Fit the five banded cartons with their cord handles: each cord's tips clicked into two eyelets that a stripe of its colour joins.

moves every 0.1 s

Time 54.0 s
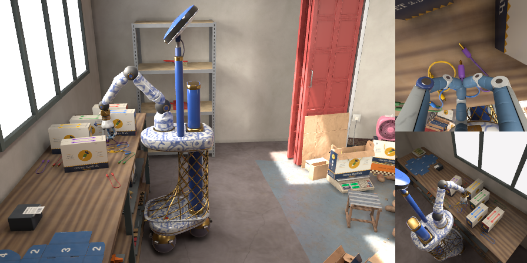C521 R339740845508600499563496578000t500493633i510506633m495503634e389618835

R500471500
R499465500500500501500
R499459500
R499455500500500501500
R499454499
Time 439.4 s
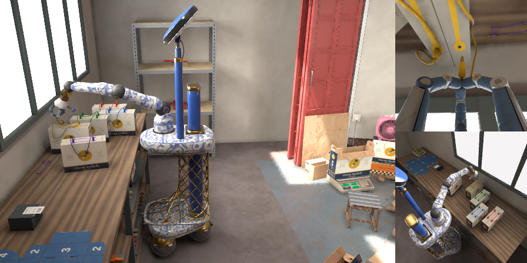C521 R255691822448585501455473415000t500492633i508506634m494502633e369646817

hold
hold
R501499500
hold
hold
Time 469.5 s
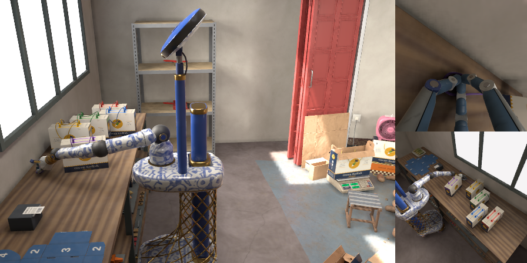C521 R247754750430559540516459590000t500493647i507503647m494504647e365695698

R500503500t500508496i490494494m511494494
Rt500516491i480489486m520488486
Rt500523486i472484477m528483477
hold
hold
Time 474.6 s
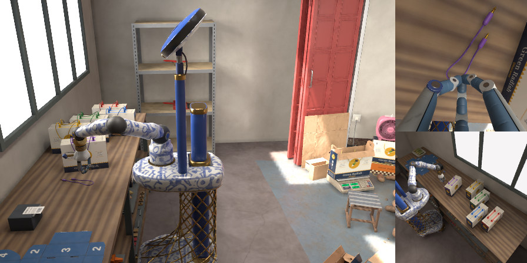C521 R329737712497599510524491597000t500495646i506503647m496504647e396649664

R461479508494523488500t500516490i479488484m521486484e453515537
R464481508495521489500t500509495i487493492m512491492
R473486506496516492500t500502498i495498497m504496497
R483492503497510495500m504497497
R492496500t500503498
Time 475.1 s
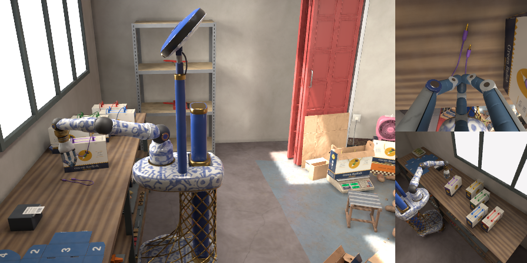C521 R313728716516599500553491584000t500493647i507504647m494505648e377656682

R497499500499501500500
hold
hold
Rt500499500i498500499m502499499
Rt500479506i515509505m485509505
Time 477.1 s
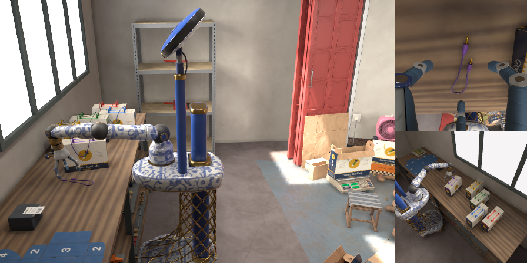C521 R307740716523597499554488583111t500435647i554531646m446532646e369666691

R493517501500500498500t500506500i489494500m511494500
R496510501t500507500i490494500m510494500
Rt500508500i490494499m510494500
Rt500508500i490494495m510494496
Rt500508500i490494491m510494492
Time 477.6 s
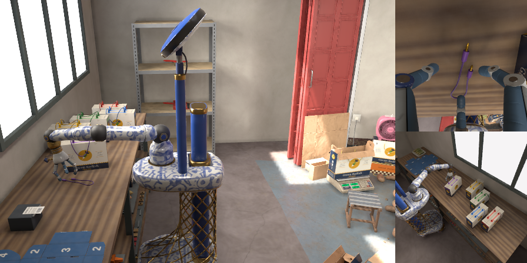C521 R305745716525597499554487583077t500447646i537521644m462522645e367671694

Rt500508500i489494487m511494488
Rt500510497i490494490m511494489
Rt500512492i490494494m510494493
Rt500512490i490494498m509495497
Rt500513489i490494500m509495499
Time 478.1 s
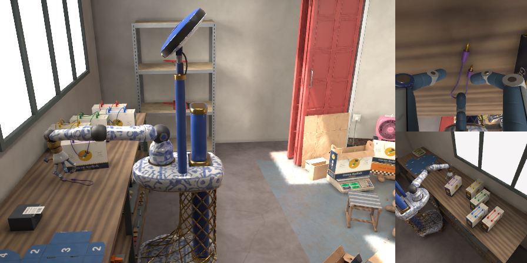C521 R305745716524597499554487583042t500464638i521512632m478513633e367671694

Rt500511493i496498500m505497500
Rt500508496i496498500m504497500
Rt500506499m503498500
Rt500505500
Rt500505500m502499500
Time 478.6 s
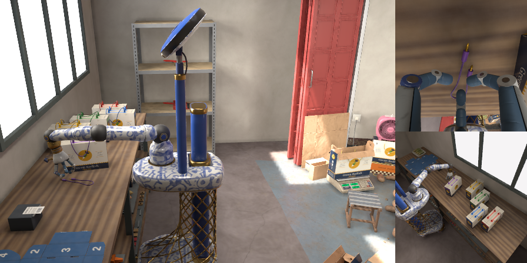C521 R305745716524597499554487583025t500476633i516510632m483509633e367671694

Rt500507500i499499500
R500502500t500504498i495497497m505497497
R500506501t500503500i499500500m501500500
R499512502t500502499i496498498m504498498e498510501
R499519502499499500500t500501501i502501502m498501502e497514502
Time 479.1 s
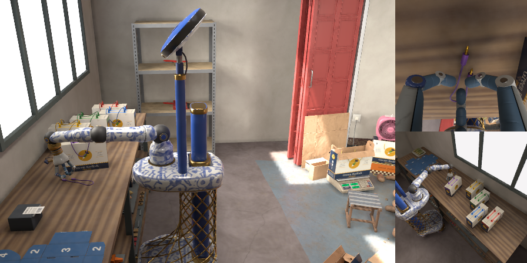C521 R305749717525597499554487583017t500482632i513508631m487508631e366673695

R500523502i502501501m498501501
R501520501
R500514501
R500509501
R500505500
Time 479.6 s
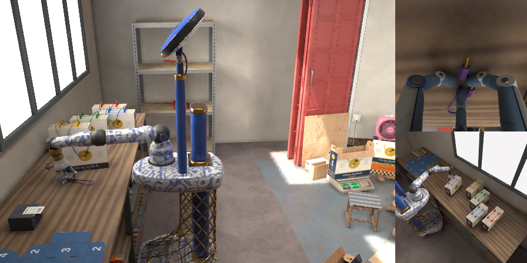C521 R305758717525597498553488584020t500482633i515509632m484509633e365678696

hold
R500500500
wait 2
R500501500
R500502500
Ri501499501
R500502500
hold
Rt500499501
Rt500502501i499498501m503499500
R501502500t500504501i497497501m504498500
Rt500504500m504498500
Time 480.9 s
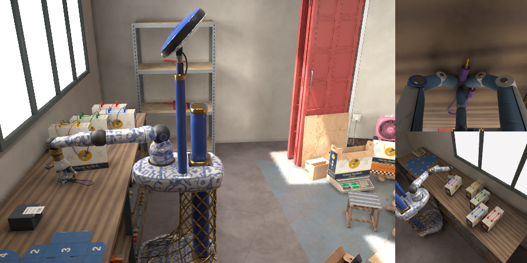C521 R305758717524597498553488584016t500484632i514508632m486508633e365678695

Rt500504500i496498500m504497500
R501502500t500504500i496498500m504497500
Rm504497500
Rt500504501i497498501m505498500
Rt500504501i497498501m505498500
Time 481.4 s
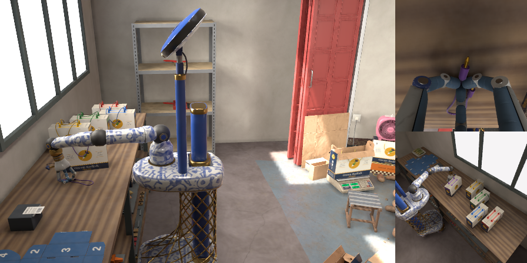C521 R305758717524597498553488584005t500490632i509506632m491505633e366678695

Rt500504500i496497500m500500499
Rt500505500i496497500
Rt500502499i499498499m502499499
Rt500503498i496497497m505497498
Rt500505495i493495494m508495496
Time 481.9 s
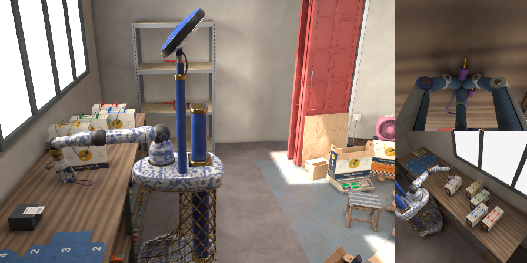C521 R305758717524597498553488584001t500492633i508506633m493504632e366678695

Rt500506495i492494494m508496495
hold
hold
hold
hold
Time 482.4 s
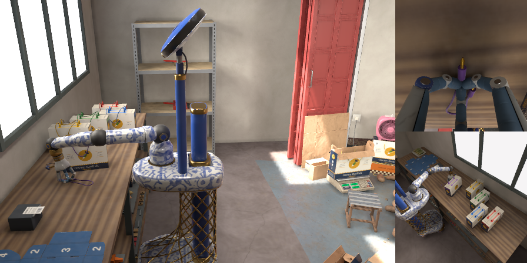C521 R305758717524597498553488584000t500492633i507506633m495503631e366678695

hold
hold
hold
hold
hold
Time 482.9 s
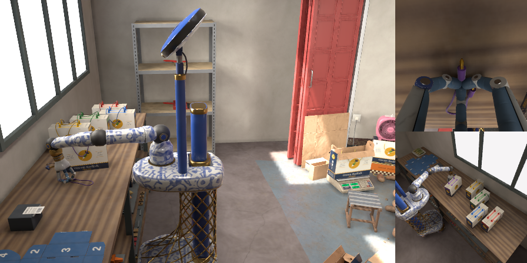C521 R305758717524597498553488584000t500492633i507506633m495503631e365678695

hold
hold
R500498500
R500494500
R500492500t500505496i493495495m505497496
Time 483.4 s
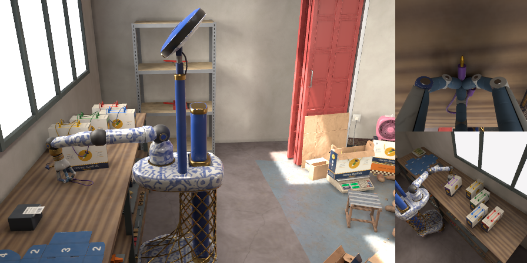C521 R305757717525597498553488584000t500492633i507506633m495503632e366677695

R501491500t500504498i496496497m502498498
R501486500t500503498
R500481500m502499499
R500479500
R500481501
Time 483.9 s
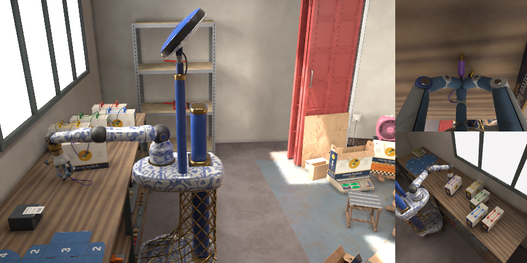C521 R305749717524597498553488584000t500492633i508506633m495503632e366672695

R500485501
R500490500
hold
R500499500
hold
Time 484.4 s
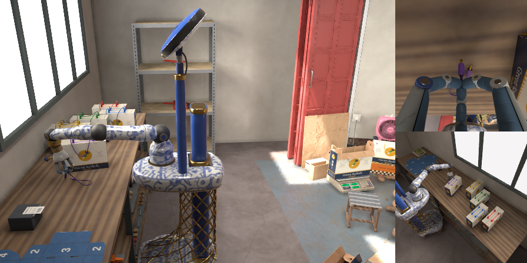C521 R305744717525597498553488584000t500492633i508506633m495503632e367670695

hold
hold
R500496500500498500500
R500491500499496501500e501498497
R501485500498492502500
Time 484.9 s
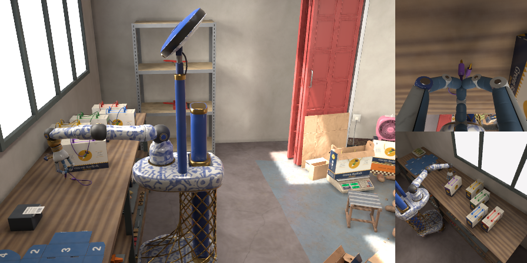C521 R305742717524597499551489585000t500492633i508506633m495503632e367670694

R501480500497489502500
R501472500497485503500
R500466500496482504500
R501458500496478505500
R501452500496475506500m502498498
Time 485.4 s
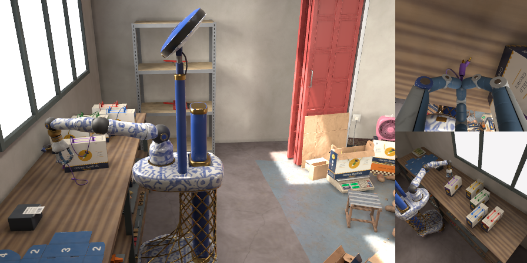C521 R305728717519598499527496596000t500492633i508506633m495503632e371658692

R501448499496472506500t500505497i495496496m503498497e513470499
R501445500496470507500i494495496m504497497e514470500
R501444501497469508500t500506496i494495495m505497496e517468502
R502445501498469509500i493495495e519468503
R501447501499469510500t500507495i492494494m506496495e520470503
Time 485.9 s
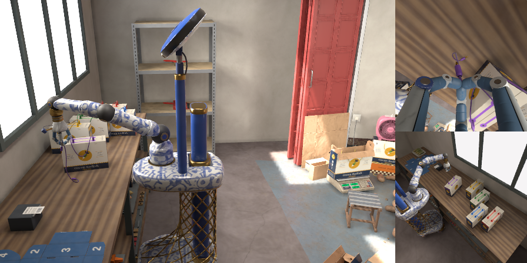C521 R305699717505600499472502596000t500492633i508506633m495503632e380640692

R501449500500470511500e521471503
R501450500501470512500e523471504
R502451500502470513500e525472504
R502452500504471514500e526474504
R501452500506472514500
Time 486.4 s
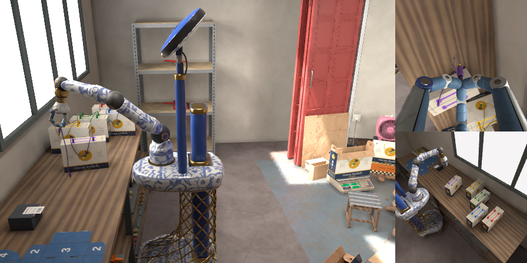C521 R305668717480598498421485560000t500492633i507506633m495503632e393624694

R501452500507473514500
R501453501508473515500
R501454501510473515500
R501453500511473515500e523484508
R501453500513474515500e521486508
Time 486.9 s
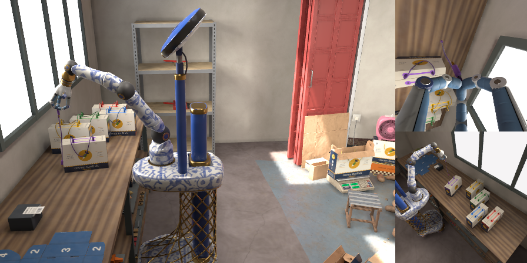C521 R305641717455589498411455509000t500492633i507506633m495503632e407613699

R502454501514475514500e520487510
R504456505515477513500e518488511
R505461509515480511500
R509467515514483508500
R512472520513486505500
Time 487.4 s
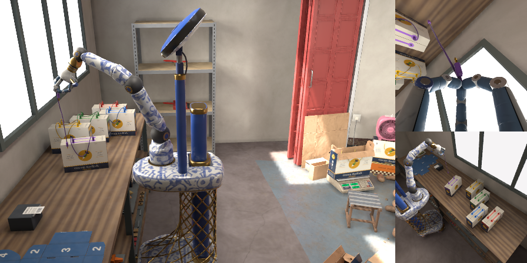C521 R307618721438578499428443460000t500492633i507506633m495503632e416607705

R516479528512489502500
R520485534511492499500
R524492541510495495500
R527497546509497492500t500506496i493495495m505497496
R528501548508499491500t500505497i494495496m504497497
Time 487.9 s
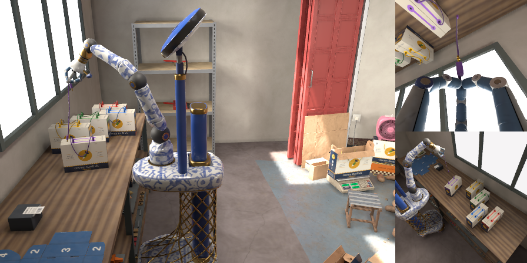C521 R319611741441581506433456440000t500492633i507506633m495503632e420604713

R527503547507501491500t500506496i493495495m505497496e495501509
R524504541506501491500i493494494m506496495e492502507
R520504535505501492500i492494494e492502507
R516503528504501494500
R513501522503501495500t500505497i494495496m504497497
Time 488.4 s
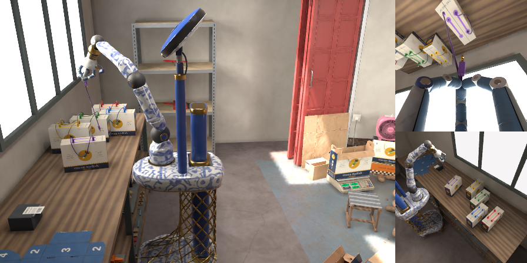C521 R332613763454587515428473437000t500492633i507506633m495503632e418604718

R509501515502501496500t500504497i495496496m503498497
R505501509t500504498i496496497m502498498
R503500504501500499500
hold
hold
